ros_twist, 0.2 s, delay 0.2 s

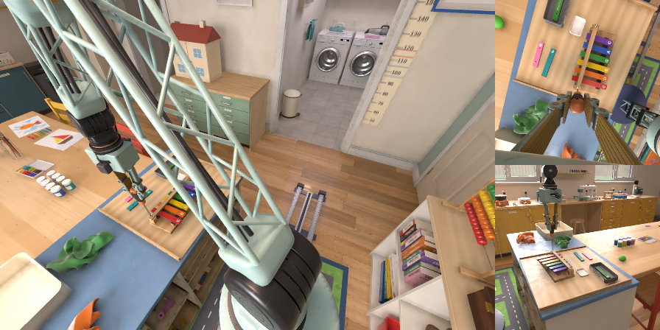R 644 -116 1010, 0 0 -100, -98 -18 0, 31. Camera 17 137 1648, 32 -65 -69, -90 -44 0

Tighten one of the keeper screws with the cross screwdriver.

twist: {linear: {x: 0.000, y: -0.003, z: 0.001}, angular: {x: 0.00, y: 0.00, z: 0.00}}
gripper: {position: 0.000}
